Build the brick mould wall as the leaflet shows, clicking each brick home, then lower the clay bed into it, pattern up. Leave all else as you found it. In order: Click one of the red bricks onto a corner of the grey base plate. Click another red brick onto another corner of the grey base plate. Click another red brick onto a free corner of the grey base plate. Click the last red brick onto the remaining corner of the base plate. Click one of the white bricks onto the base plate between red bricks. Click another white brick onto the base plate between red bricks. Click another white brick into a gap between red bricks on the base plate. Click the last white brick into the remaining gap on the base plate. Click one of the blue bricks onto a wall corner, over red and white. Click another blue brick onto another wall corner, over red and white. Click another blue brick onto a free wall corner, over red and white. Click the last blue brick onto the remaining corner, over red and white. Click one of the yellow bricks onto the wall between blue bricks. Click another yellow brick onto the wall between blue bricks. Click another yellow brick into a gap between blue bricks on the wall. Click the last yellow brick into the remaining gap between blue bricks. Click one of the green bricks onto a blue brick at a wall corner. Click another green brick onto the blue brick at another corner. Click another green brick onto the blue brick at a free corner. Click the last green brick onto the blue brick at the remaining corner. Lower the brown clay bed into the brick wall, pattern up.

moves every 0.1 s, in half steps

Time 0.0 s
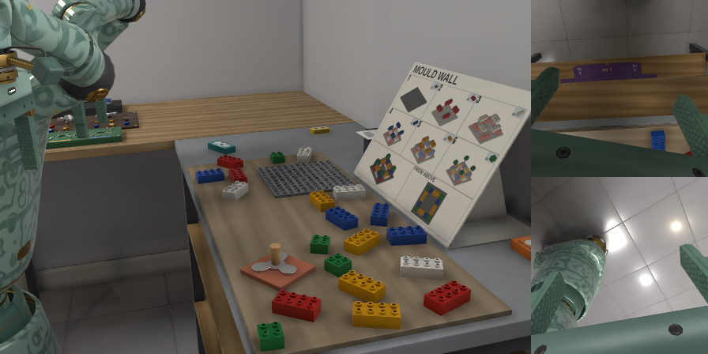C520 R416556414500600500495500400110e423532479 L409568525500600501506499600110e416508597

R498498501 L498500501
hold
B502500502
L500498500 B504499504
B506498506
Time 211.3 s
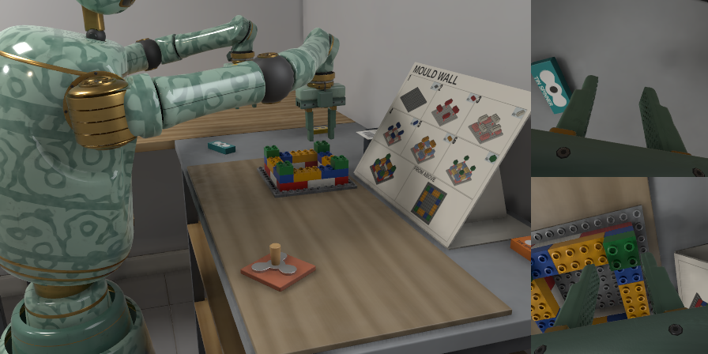C520 R529590572501600500597499522041e500542507 L483588650500600500598500521041e412546657

R481468414e543468396
R475482399
R472490394499500502500
R471496392
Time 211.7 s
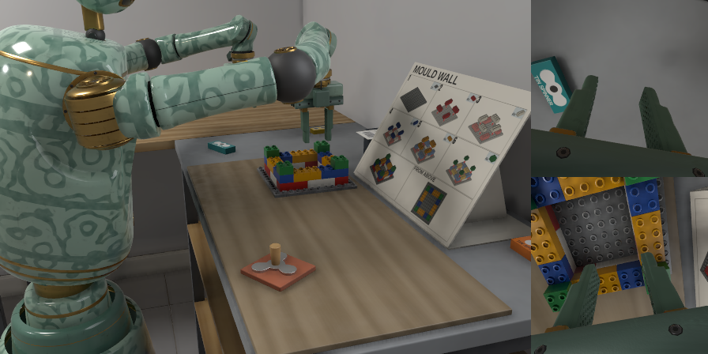C520 R525586551501600501597499522041e508536483 L483588650500600500598500521041e412546657

R471500392
R471500392
R474498393
R473500391
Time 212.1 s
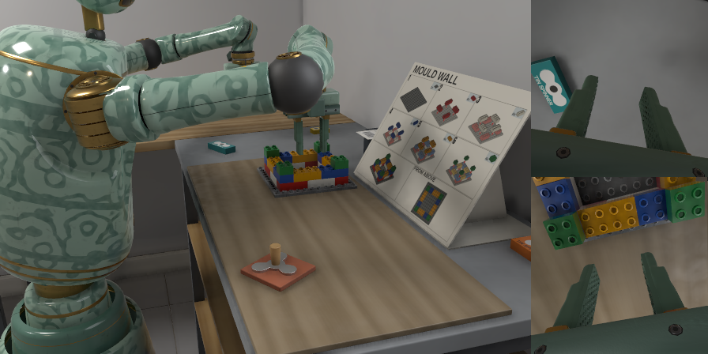C520 R520586529501600501597499522041e508536459 L483588650500600500598500521041e412546657

R471500392
R472500394
R472500394
R474500393499500502500
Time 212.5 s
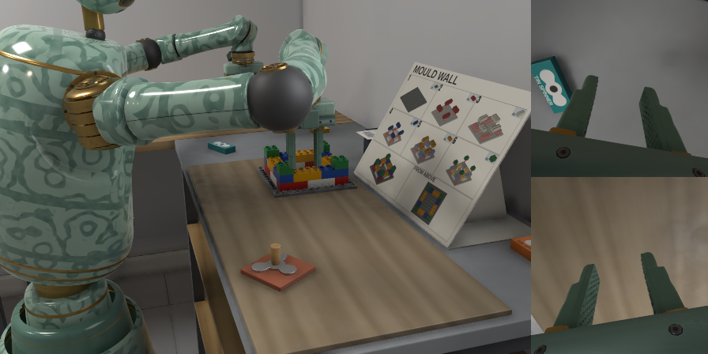C520 R515586506501600500598499522041e502537437 L483588650500600500598500521041e412546657

R473500391
R472500394
R472500394
R474500393
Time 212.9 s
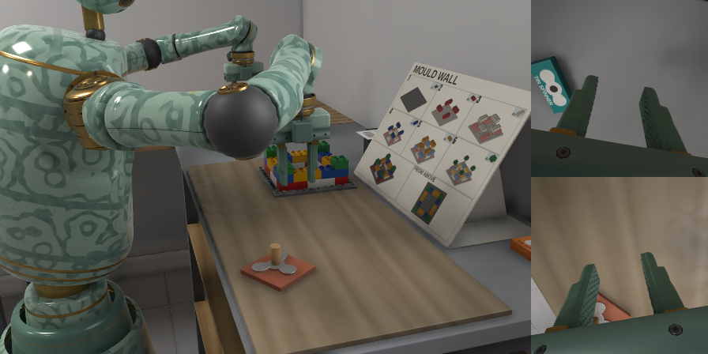C520 R510586484501600500598499522041e489539417 L483588650500600500598500521041e412546657

R473500391
R471500392
R472504394
R474508395
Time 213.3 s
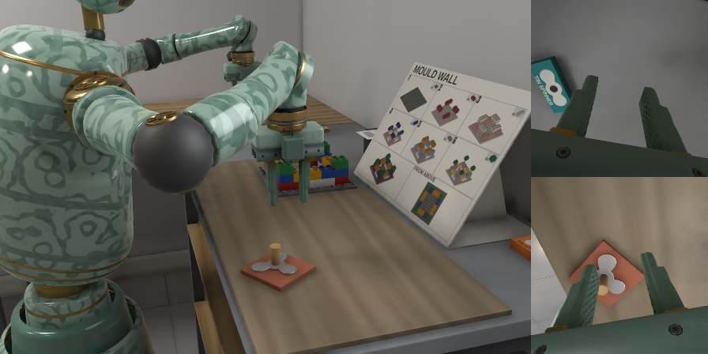C520 R505587461501600500598499522041e470544401 L483588650500600500598500521041e412546657

R476516403
R477522415
R484526440
R491528465
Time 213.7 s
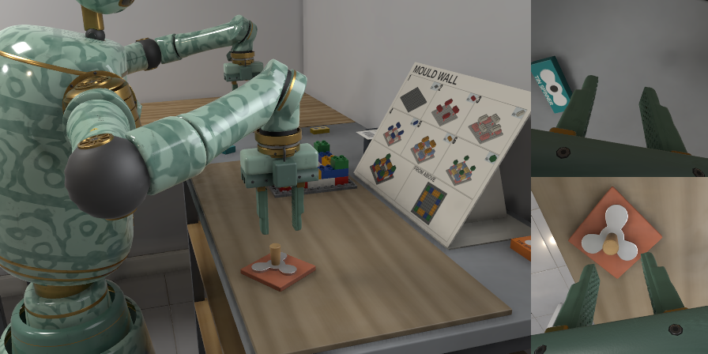C520 R502591446500600500597500522041e453548393 L483588650500600500598500521041e412546657

R496518486
hold
R499500498500500500500
hold
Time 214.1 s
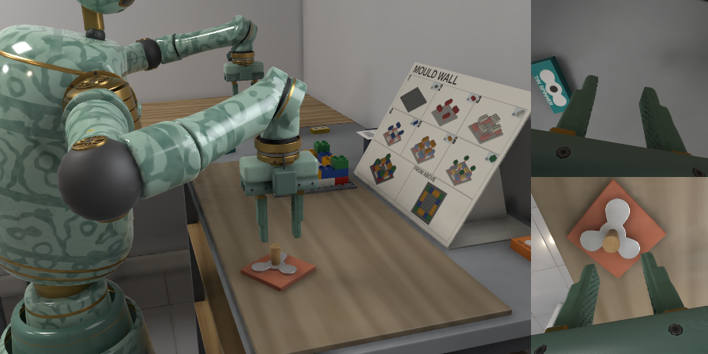C520 R502593445500600500597500522041e451548393 L483588650500600500598500521041e412546657

hold
R491510515
R484522527
R489530522
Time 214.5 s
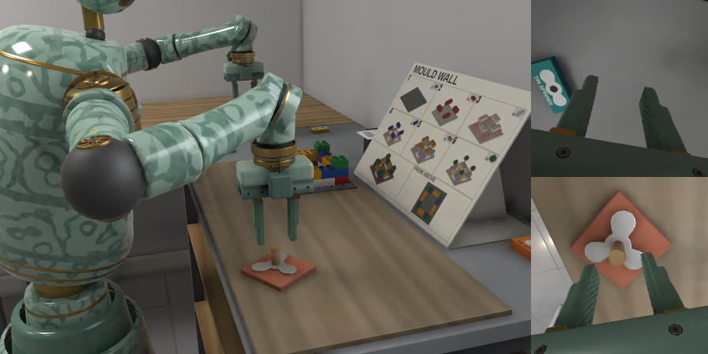C520 R500596448500600500597500522041e452548393 L483588650500600500598500521041e412546657

R496534507
R498536501e499508498
R498534499e498510499
R500524500
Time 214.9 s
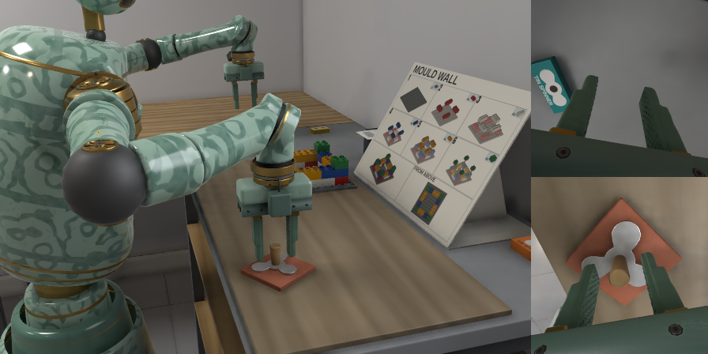C520 R500604448500600500597500522041e452550393 L483588650500600500598500521041e412546657

R500514500
R498506499
hold
R500500500
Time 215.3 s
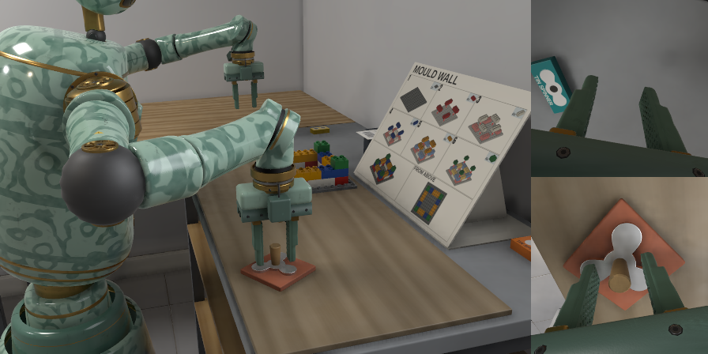C520 R500605448500600500597500522041e451550393 L483588650500600500598500521041e412546657

hold
R500500500500500500460
hold
hold
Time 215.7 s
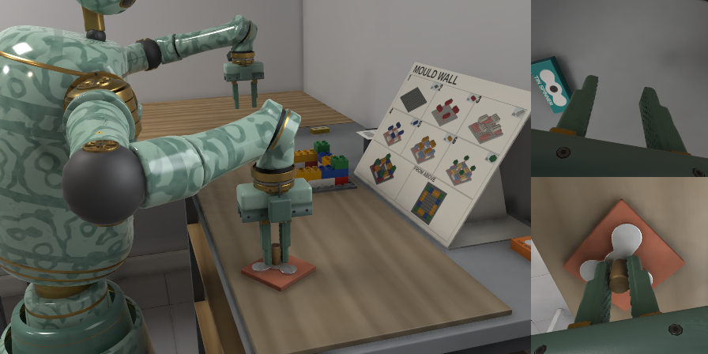C520 R500605448500600500597500522017e452550393 L483588650500600500598500521041e412546657

hold
R498494501
R499478502
R501456504
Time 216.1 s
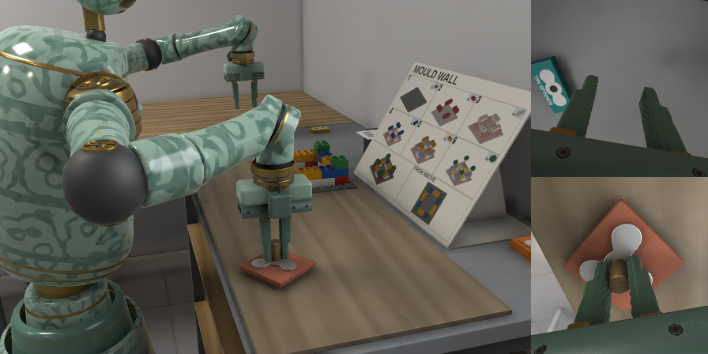C520 R500603449500600500597500522017e452550393 L483588650500600500598500521041e412546658

R503432518500504500500
R507416533500506500500
R512420559500508500500
R515434581500510500500
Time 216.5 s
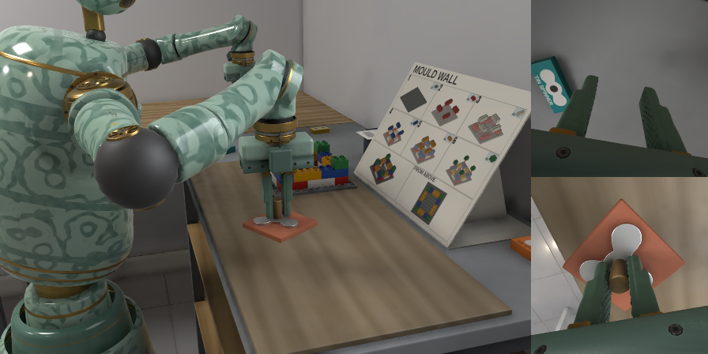C520 R501587458500600500598500517017e460547396 L483588650500600500598500521041e412546658

R518454599500512500500e605472551
R520470606500514500500e603466562
R520484608500518500500e595462570
R519492609502520499500e587470578
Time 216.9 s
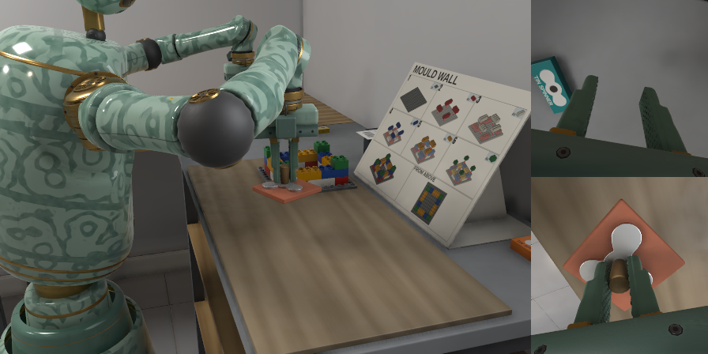C520 R505581480500600499600500506017e482540409 L483588650500600500598500521041e412546657

R519498611502522499500e580474584
R521500610502524499500
R523498610501524498500
R521498610501524498500
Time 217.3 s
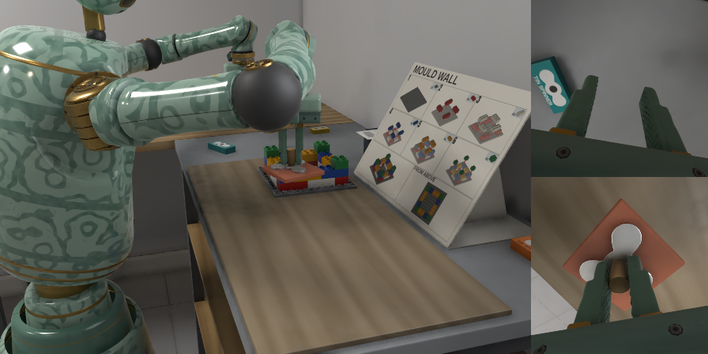C520 R509581504500600499599500489017e498534429 L483588650500600500598500521041e412546657

R519498611502524499500
R519498611502522499500
R522498612501520498500
R523500612501516498500
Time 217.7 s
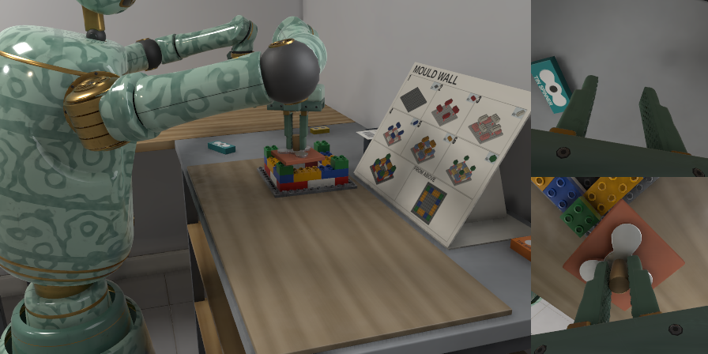C520 R513581528500600499596500474017e506530452 L483588650500600500598500521041e412546657

R522502608502514499500
R520504606502512499500
R520508600501510498500
R520512590501508498500
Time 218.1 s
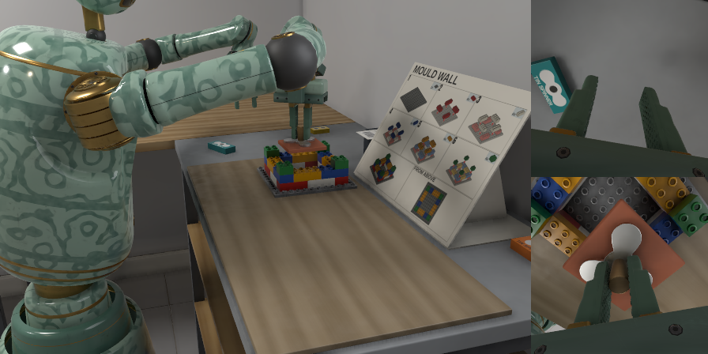C520 R516583550500600499594500466017e508530475 L483588650500600500598500521041e412546657

R516518566
R509520541501504498500
R505514517
hold
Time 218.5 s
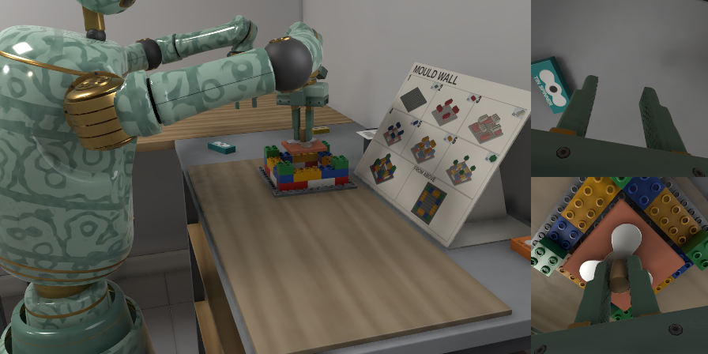C520 R518587558500600500593500463017e507532486 L483588650500600500598500521041e412546657

hold
hold
R501504498501500502500
R501510498499500502500
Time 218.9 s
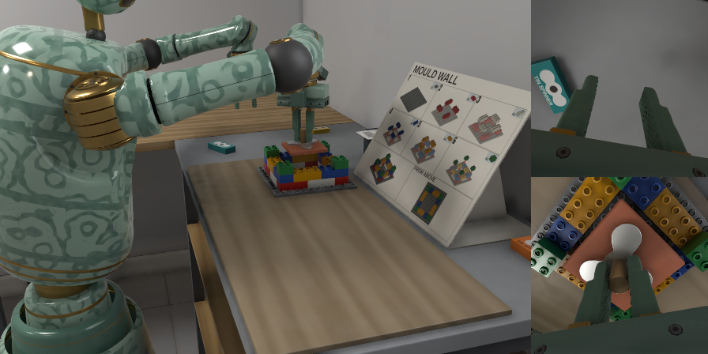C520 R518587558499600500593501463017e507533485 L483588650500600500598500521041e412546657

R501520498499500502500
R499526498
R499534498
R498536499
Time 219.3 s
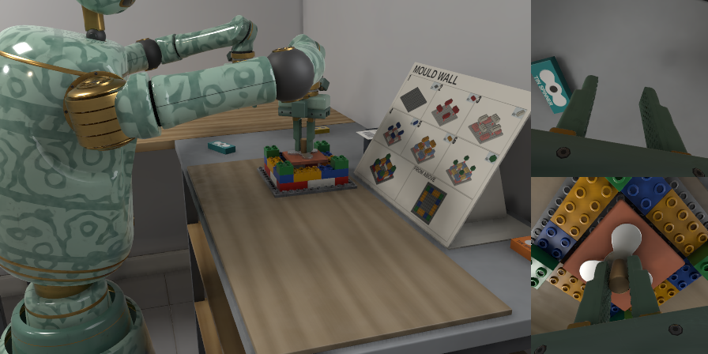C520 R518594558499600499593501463017e507537486 L483588650500600500598500521041e412546657

R498536499
R498532499
R499526498
R500522500
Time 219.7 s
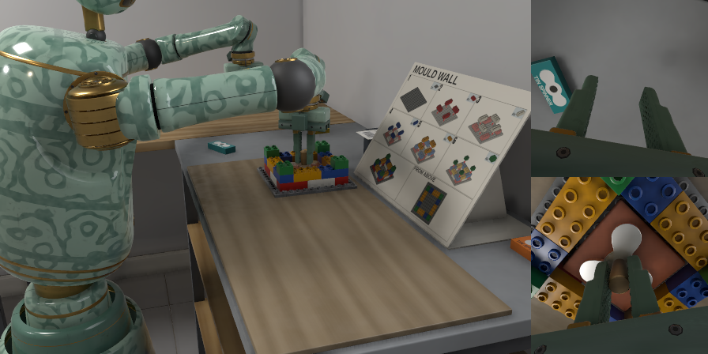C520 R518601558499600500593501463017e508541485 L483588650500600500598500521041e412546657

R498516501
R498510501
R498504499
hold
hold
